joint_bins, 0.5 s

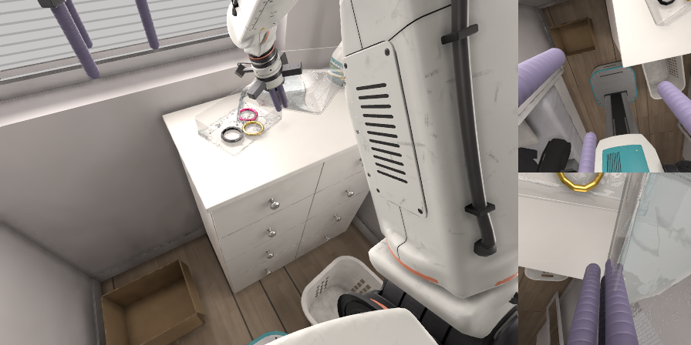R joints 150 -7 -12 96 4 -61 -64, 622 -381 135, 2 -38 -93, 99 -14 8, 9. L joints 154 -6 34 62 28 -113 70, 593 -24 372, 0 0 -100, 0 -100 0, 116. Torso joints 743. Camera 125 -39 547, 57 -31 -76, -48 -88 0

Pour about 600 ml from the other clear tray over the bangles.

125 124 128 125 126 122 134 0 128 128 128 128 128 128 128 255 128
